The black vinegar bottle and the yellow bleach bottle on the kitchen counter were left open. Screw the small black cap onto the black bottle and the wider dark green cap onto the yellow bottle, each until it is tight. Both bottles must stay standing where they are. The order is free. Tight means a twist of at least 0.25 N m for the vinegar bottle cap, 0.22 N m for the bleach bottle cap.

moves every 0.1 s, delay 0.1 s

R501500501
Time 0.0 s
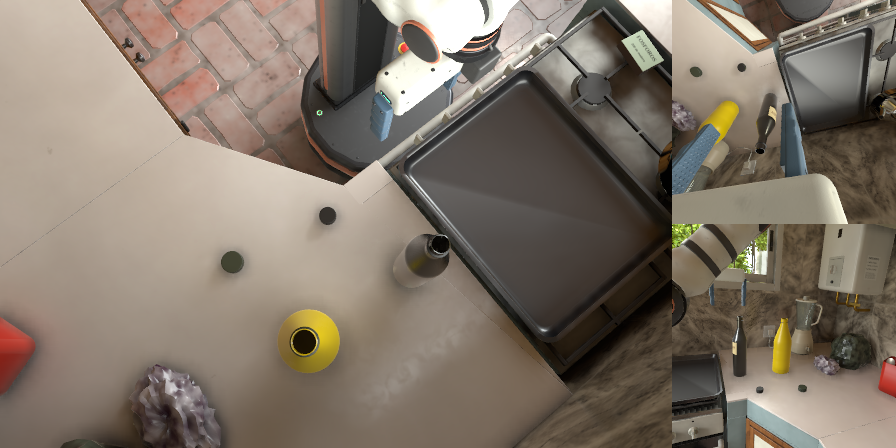C579 R538664328500600500578500562096e484604367

R501502501
R501509501e499510499
R501517501e499518500
R501523501e499523499
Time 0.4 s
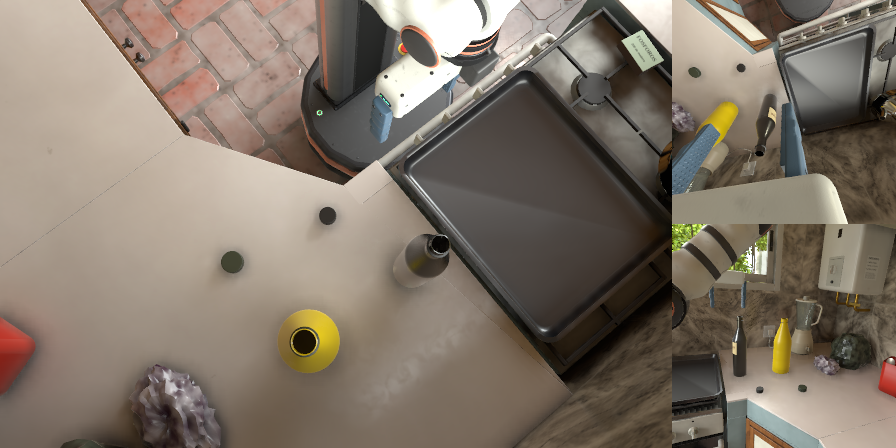C579 R538667329500600500578500562096e484606367

R501524501e498524498
R501523501e499523499
R501521501e499522499
R501518501e499521500
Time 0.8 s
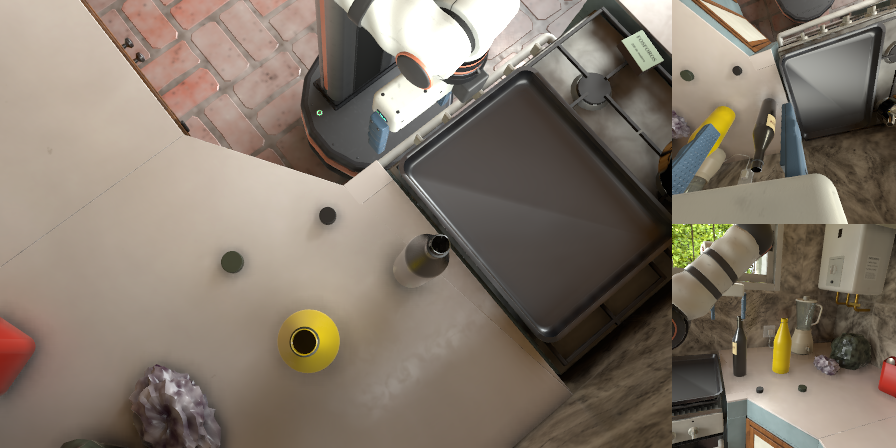C579 R538678328500600500578500562096e484616366

R501513501e500519502
hold
hold
hold
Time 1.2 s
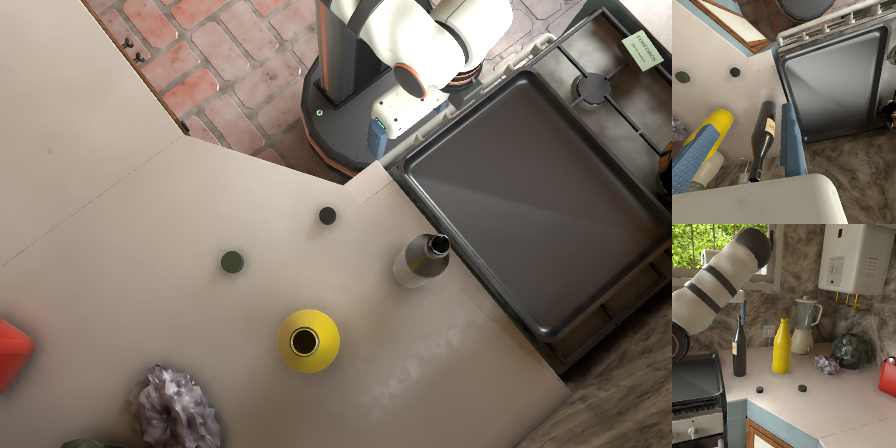C579 R538682328500600500578500562096e484623367

hold
hold
R496511494500507500500
R491523487500515501500
R487533479500522501500
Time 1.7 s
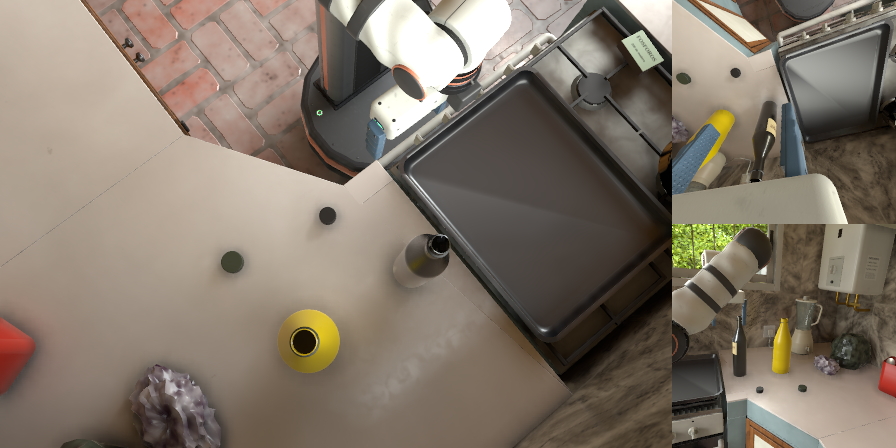C579 R537684328500600500581500559096e483624366

R485540475501526502500
R484544475500528502500
R483544477499528503500
R481543479499528503500
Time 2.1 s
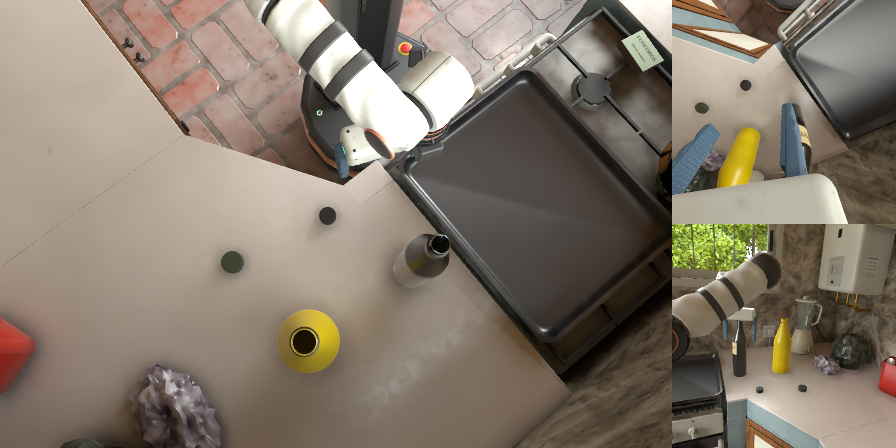C579 R530701317499600502597501525096e480635357

R480543479499528502500
R478544480499528501500
R476543482499528501500
R476542485498528501500
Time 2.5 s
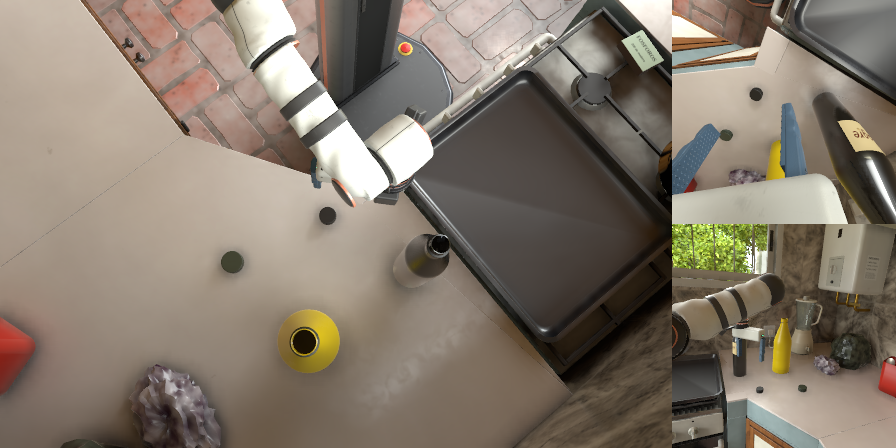C579 R521721308498600503598503482096e478647352

R476540488498528501500
R478533491498525500500
R481527493498520499500
R485520496498515499500
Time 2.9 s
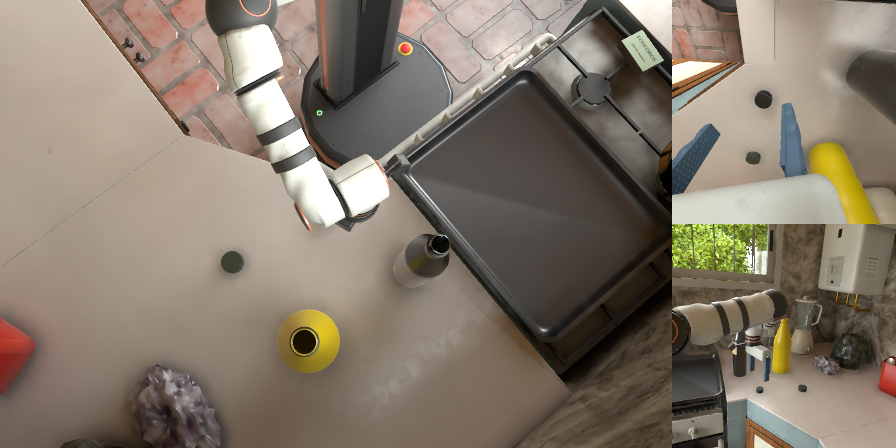C579 R510739302499600502583502444096e476656350

R489513498499511500500
R495506499
hold
R501499501499500500500
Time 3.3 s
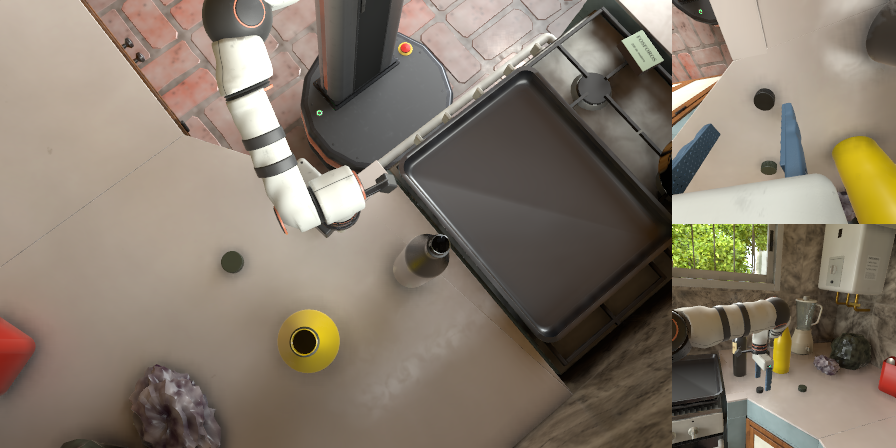C579 R505745300500600500572500430096e475660350

hold
hold
hold
hold
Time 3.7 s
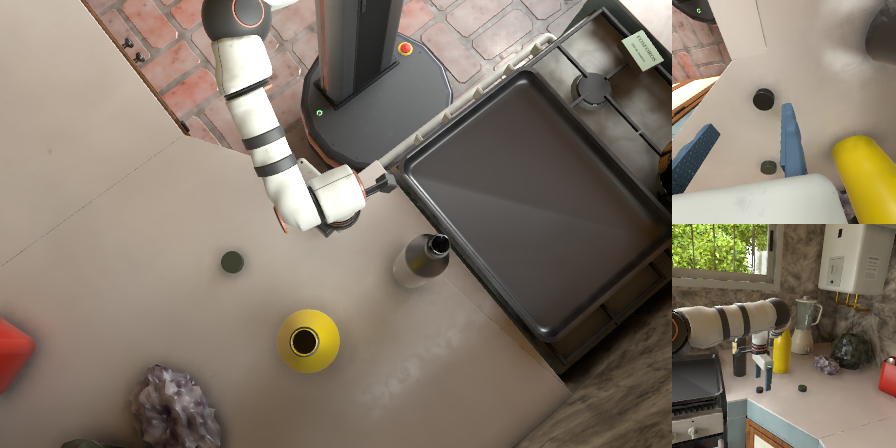C579 R505745300500600499572499430096e474661350

R501499502
R502499502
hold
hold
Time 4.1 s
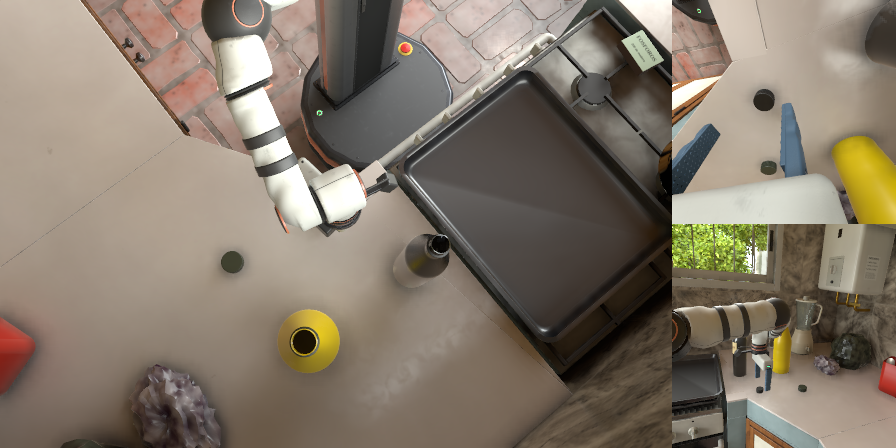C579 R506745300500600499572499430096e474661350

hold
R498508505500500500460
R496517507
R496520507
R497518505
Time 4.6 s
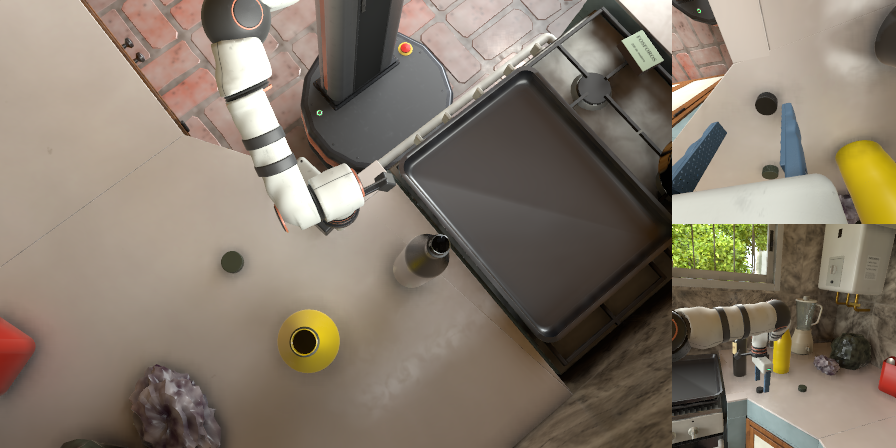C579 R505749301500600500572499430073e474662351

R499515504
R499511502500500501500
R500506502
R500503502
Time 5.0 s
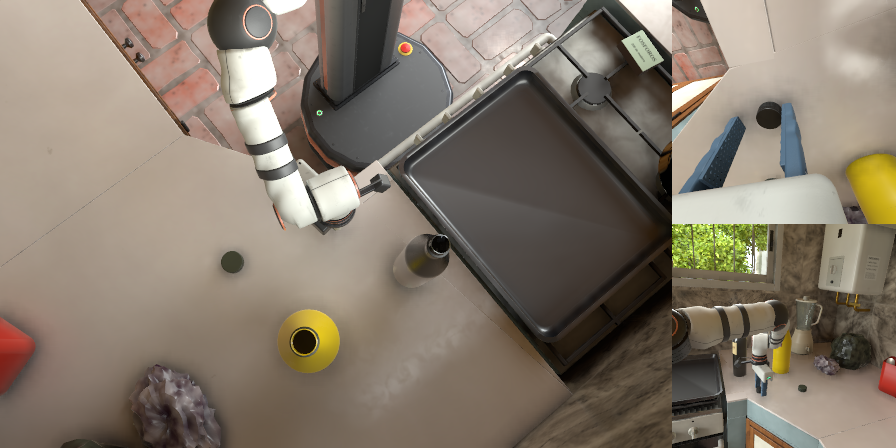C579 R504756303500600500572500430056e476662349

hold
hold
R501499501500500500460
R501499501500500500460
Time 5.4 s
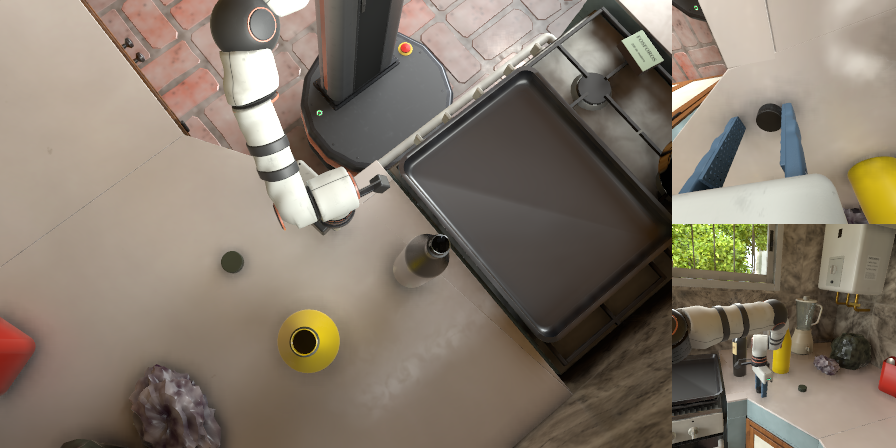C579 R503757303500600500572500430056e477662348

R500499501500500500460
R500499501500500500462
hold
hold
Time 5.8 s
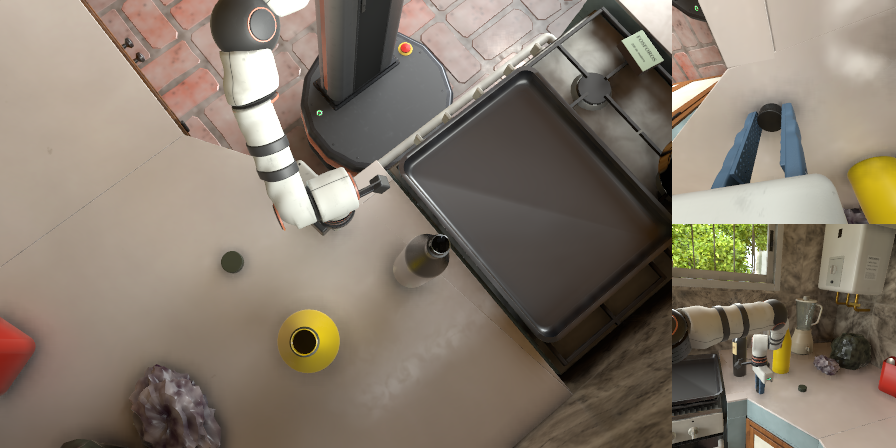C579 R503757303500600500572500430031e477662348

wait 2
R501497502
R501491502e500492500
R500483501e501482499
R500476501e499479500
R501473502e496481503
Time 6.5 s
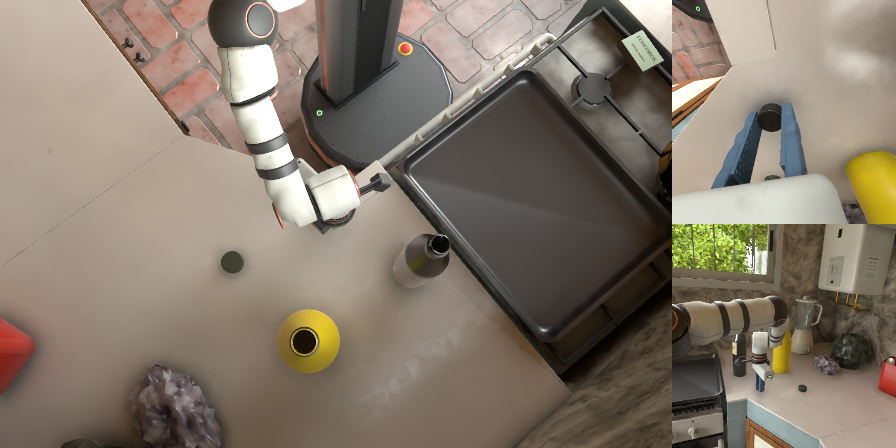C579 R504753303500600500572500430031e477658348

R500475502e497482502
R500479502e500480500
R500482501e502479498
R501486501e505480496
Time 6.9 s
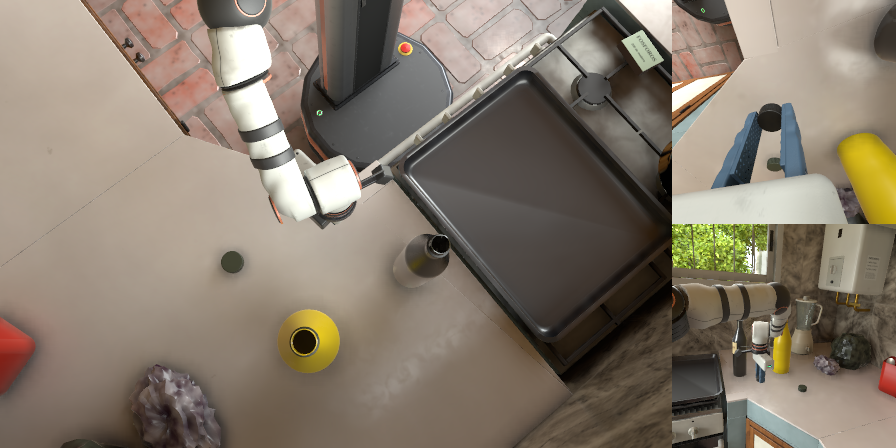C579 R504742303500600500572500430031e475649349

R501493501
hold
hold
hold
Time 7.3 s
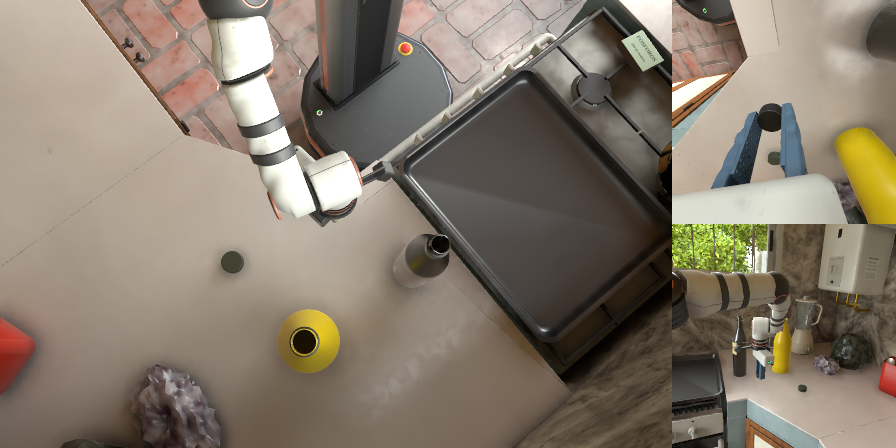C579 R504739303500600500572500430031e477644348

hold
R501486498501504500500
R502471495502508500500
R505457492502514500500
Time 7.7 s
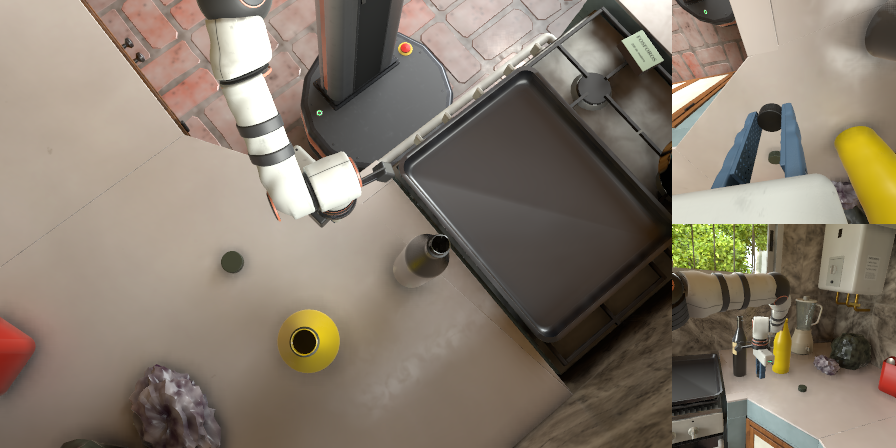C579 R504737302500600500570500429031e476644349

R509449490501521499500
R513445490501524500500
R516445491500525501500
R519445491498526501500
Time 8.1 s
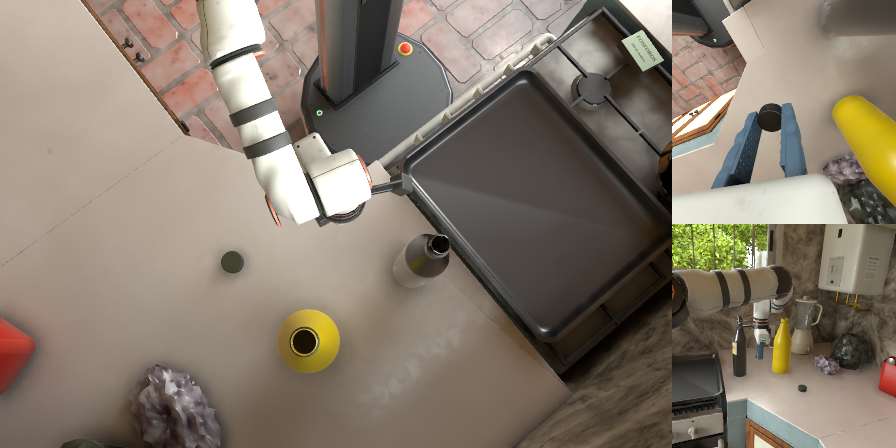C579 R507716298500600502547502412031e476638350

R520446491496526501500
R521449490494527501500
R522453488492527502500
R525458484490526502500
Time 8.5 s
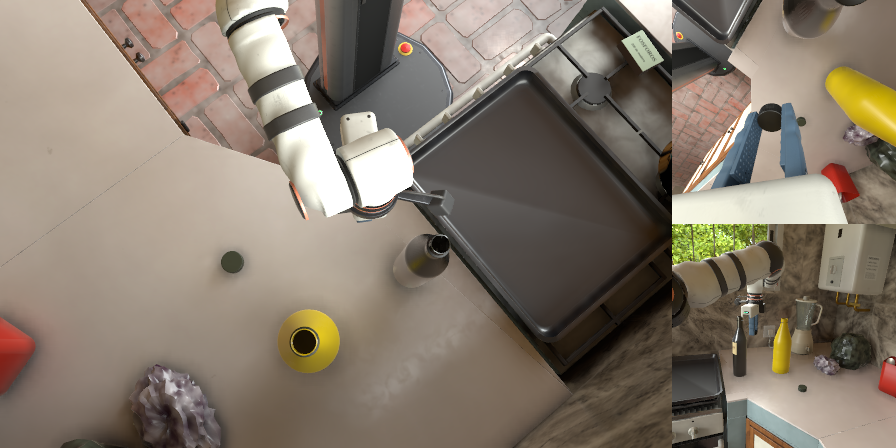C579 R515693293498600497508497400031e483624350

R528462481488525502500
R529470480488521501500
R527478480488517500500
R522485483489512500500
